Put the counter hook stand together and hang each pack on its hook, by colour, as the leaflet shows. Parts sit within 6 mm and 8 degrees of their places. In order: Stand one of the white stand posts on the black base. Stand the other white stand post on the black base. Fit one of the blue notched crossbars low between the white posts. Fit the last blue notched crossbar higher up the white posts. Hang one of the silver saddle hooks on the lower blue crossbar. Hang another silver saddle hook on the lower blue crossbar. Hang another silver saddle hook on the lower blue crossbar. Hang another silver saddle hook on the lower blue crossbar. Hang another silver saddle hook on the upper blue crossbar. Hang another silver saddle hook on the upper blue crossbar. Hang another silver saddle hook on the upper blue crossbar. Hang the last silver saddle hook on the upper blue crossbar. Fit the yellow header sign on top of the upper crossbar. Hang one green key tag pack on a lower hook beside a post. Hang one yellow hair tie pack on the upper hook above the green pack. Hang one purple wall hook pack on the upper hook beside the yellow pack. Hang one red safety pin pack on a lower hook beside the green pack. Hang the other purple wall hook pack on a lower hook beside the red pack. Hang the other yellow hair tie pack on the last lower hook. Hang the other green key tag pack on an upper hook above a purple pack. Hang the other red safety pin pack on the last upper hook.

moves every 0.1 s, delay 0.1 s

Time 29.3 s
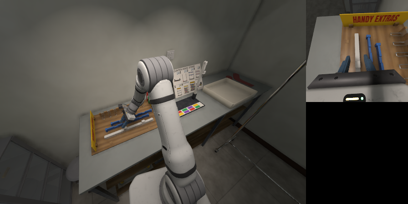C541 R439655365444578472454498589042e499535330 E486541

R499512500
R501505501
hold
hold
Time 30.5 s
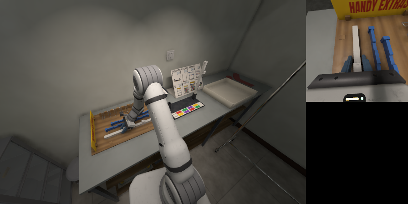C541 R437671364442576471455500589030e493546340 E486541

hold
R500500500500500500470
hold
hold
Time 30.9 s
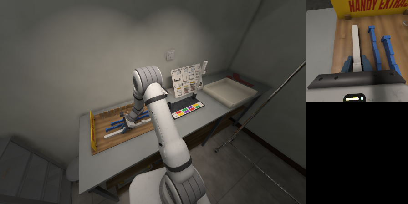C541 R437672364442576471455500589029e493546341 E486541

hold
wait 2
R500499500
R500494500
R501487500
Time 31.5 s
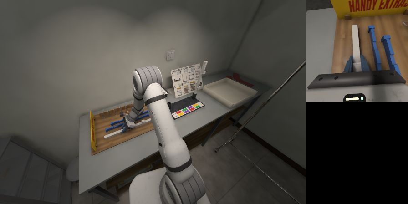C541 R437672364442576471455500589020e493546341 E486541

R502479500502499499500
R503474500503498499500
R506472503507495498500
R511472506510493498500
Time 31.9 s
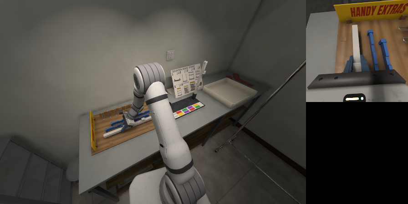C541 R438666364443577472454499589020e495541336 E486541

R517471510513491497500
R522470512515490497500
R525470514516490497500
R527471516517490497500
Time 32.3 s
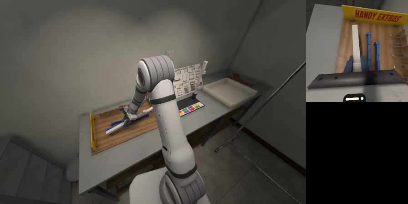C541 R444653368449583480443485581020e501532327 E486541

R529472518517490497500
R530472518516490496500
R531473519516491496500
R531474520517491496500
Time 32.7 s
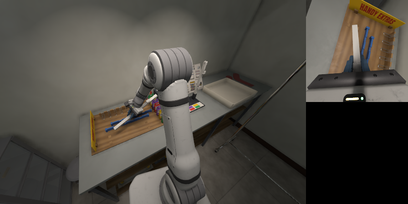C541 R455642374453588491433471568020e510525317 E486541

R532475520517490496500
R533475520516490496500
R534476521516490496500
R534477522517490496500
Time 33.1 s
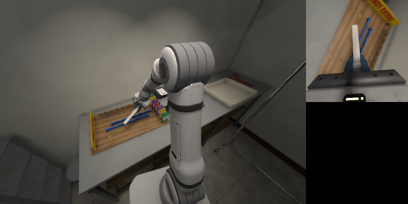C541 R468632383458590506423460549020e516521309 E486541

R535477522517490495500
R535478522516491495500
R535479523516491496500
R536481523516490496500
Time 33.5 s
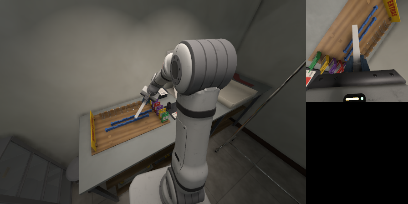C541 R484621393461589523414456524020e521518303 E486541

R536482523516490495500
R536482524516491494500
R536484524517491494500
R536485524516490494500
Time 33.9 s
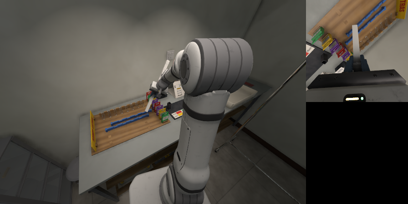C541 R499614403462585538409459502020e525518301 E486541

R537488524516490494500
R537490524516490494500
R536493524516490493500
R536496524515490493500
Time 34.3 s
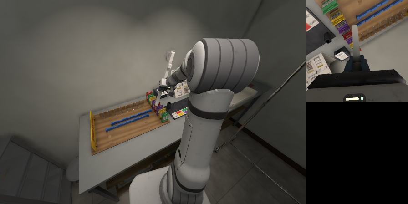C541 R514609414462577551407468479020e529518303 E486541

R535501524515491492500
R533506523515491492500
R528512520513492491500
R523517516511493492500
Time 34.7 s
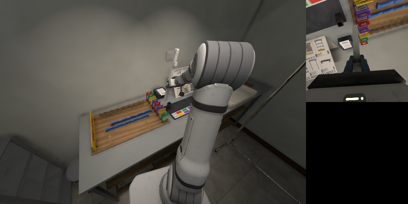C541 R528609424462569561409484461020e534521309 E486541

R515522511508495493500
R508523506506497495500
R502518502
R500512500501499499500
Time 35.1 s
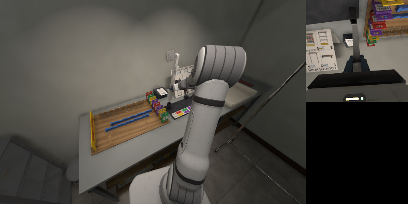C541 R535618429463565567412499453020e538524317 E486541

hold
hold
R500499499
hold
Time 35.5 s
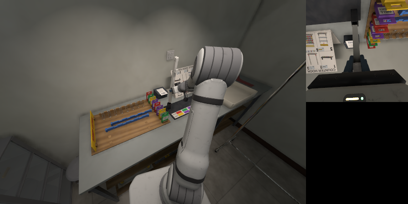C541 R535621429463565567412500452020e538525319 E486541

R500500500
R500502500
R499504500
R499505500
R499505501499500500500
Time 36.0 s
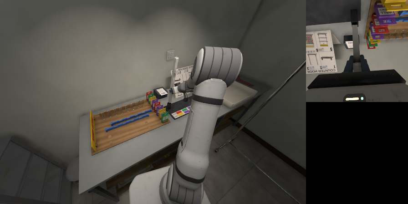C541 R535622429463565567412500452020e539525320 E486541

R500505500
R500505500
R500506499
R500505500
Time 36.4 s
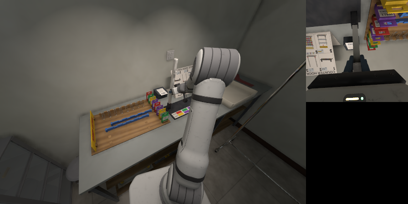C541 R535624429463565566412499452020e539526321 E486541

R500505500
R500505500
R500505499
R500506499
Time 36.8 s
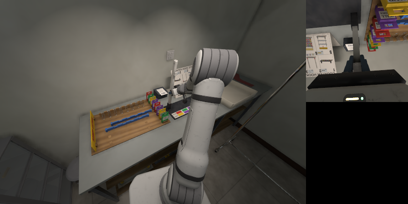C541 R535627429463565566412499452020e539527323 E486541

R500506499
R500506500
R500505500
R500505499
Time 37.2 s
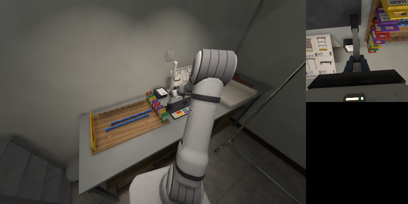C541 R535630429463565566412499452020e540528324 E486541

R500505499
R500505499
R500505500
R500505500
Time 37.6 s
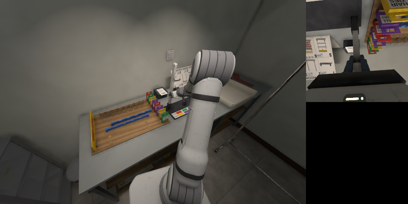C541 R535632429464565566412499452020e540529325 E486541

R500505499
R500505499
R500505499
R500506500
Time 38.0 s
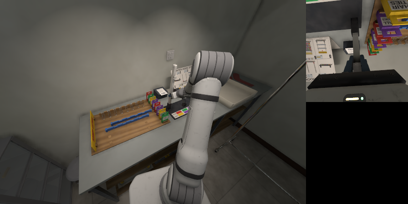C541 R535634429464565566412499452020e540530327 E486541

R500506500
R500505500
R500505499
R500505499
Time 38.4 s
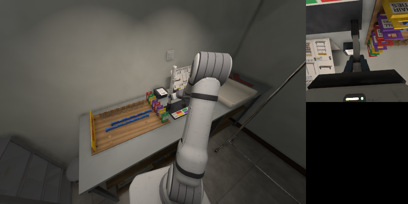C541 R535637429463565566412499452020e541531328 E486541

R500505499
R500505500
R500505500
R500505500
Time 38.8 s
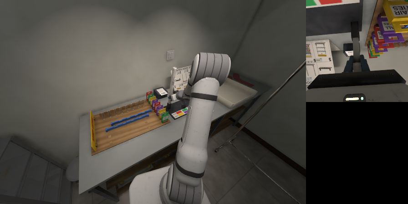C541 R535639429464565566412499452020e541532330 E486541

R500505499
R500505499
hold
hold
